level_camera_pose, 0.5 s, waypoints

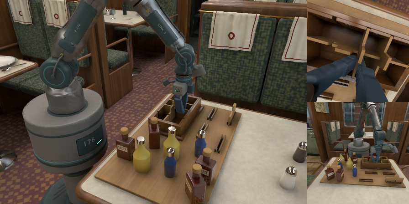R 115 564 904, 0 100 0, 46 0 89, 5. Base. Camera 619, -1 50 87, 100 1 0
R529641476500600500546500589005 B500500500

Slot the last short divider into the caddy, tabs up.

R529640476500600500546500589020
